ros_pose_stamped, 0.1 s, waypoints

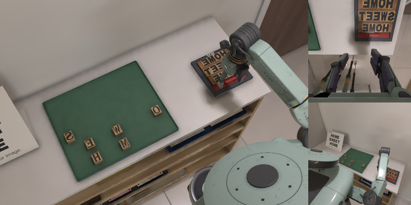R 490 -326 162, 1 -1 -100, -16 -99 1, 62. Base. Camera 147 267 1226, 36 -27 -89, -61 -79 -1
pose: {position: {x: 0.4897, y: -0.3261, z: 0.1616}, orientation: {x: 0.997, y: -0.079, z: 0.005, w: 0.005}}
gripper: {position: 0.0619}
base: {forward: 0.0000, left: 0.0000, turn_left: 0.000}

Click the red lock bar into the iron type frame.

pose: {position: {x: 0.4832, y: -0.3085, z: 0.1763}, orientation: {x: 0.997, y: -0.077, z: 0.001, w: -0.001}}
base: {forward: -0.0006, left: -0.0004, turn_left: 0.000}
